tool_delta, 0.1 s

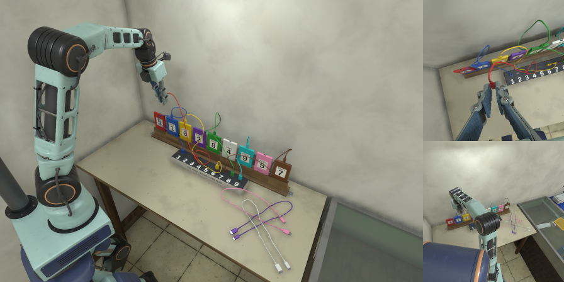R -196 532 958, 16 96 24, 84 0 -54, 11. Base. Camera 865, 2 62 78, 100 -3 0

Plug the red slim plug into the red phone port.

R528453502499518499489 B500500500
